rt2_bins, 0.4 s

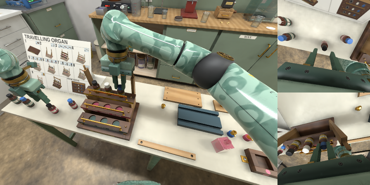R 486 78 186, -16 5 -99, -22 -98 -1, 19. L 474 447 109, -1 0 -100, -23 -97 0, 42. Base. Head 0 50. Camera 173 0 518, 64 0 -77, 0 -100 0

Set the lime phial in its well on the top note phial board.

0 128 128 127 127 128 128 175 128 126 112 128 128 128 157 128 128 128 128 128
